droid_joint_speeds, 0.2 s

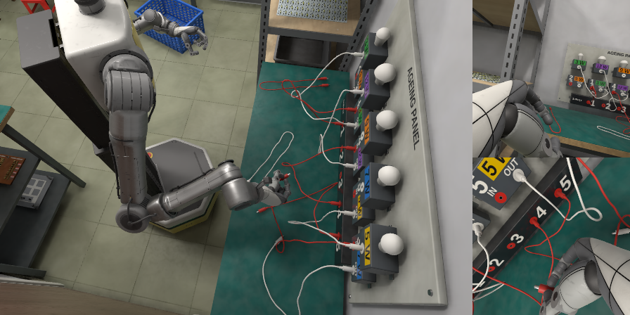R joints -25 28 26 132 46 -68 103, 419 -492 948, 70 61 -39, 29 -73 -62, 0, tips 18 39 123, 19 60 124, 7 49 68, -12 47 60. L joints -31 21 4 140 83 -48 -7, 359 186 940, 17 -84 -52, -90 8 -43, 11, tips 17 -32 122, 18 -70 124, 7 -47 80, -11 -44 71. Torso joints 797. Base. Camera 142 -787 1868, 15 42 -90, 92 -38 -2

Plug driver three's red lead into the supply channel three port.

[0.26, -0.40, -0.33, 0.09, -0.83, -0.38, 0.75, 1.00, 0.000, 0.009, -0.006, 0.001, -0.009, -0.007, 0.000, 0.000, 0.000, 0.000, 0.000, 0.000, 0.00, 0.00, 0.00, 0.00, 0.00, 0.00, 0.00, 0.89, 0.000, 0.000, 0.000, 0.000, 0.000, 0.000, 0.000, 0.000, 0.000, 0.000, 0.000, 0.000, 0.000, 0.000, 0.000, 0.00]
